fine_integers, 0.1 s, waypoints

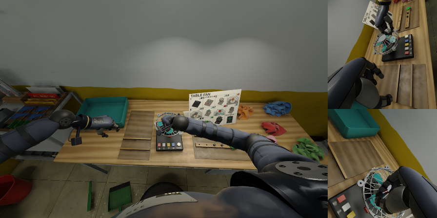R 461 -103 208, -1 0 -100, 96 27 -1, 4, tips 15 33 124, 16 60 125, 6 44 68, -10 41 61, -21 40 55. L 450 200 290, 0 0 -100, -36 93 0, 26, tips 15 -19 125, 15 -75 125, 6 -43 74, -10 -40 66, -22 -39 59. Camera 125 -16 822, 62 -13 -77, -21 -98 0
46062,-10255,20814,-18929,-25013,59,364,1535,3344,12445,1578,6014,12549,638,4403,6843,-973,4106,6110,-2150,4043,5510,45020,19990,29009,-5794,30862,2,2566,1492,-1853,12458,1494,-7502,12518,636,-4337,7447,-981,-4004,6605,-2154,-3895,5930

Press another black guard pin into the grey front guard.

47587,-5673,19401,-18836,-25096,9,0,1635,4844,11944,1778,4414,12049,638,4403,6543,-973,4206,5810,-2150,4043,5310,45005,19928,29042,-5872,30828,5,2616,1498,-1860,12459,1574,-7551,12467,635,-4349,7380,-986,-4004,6613,-2131,-3896,5936
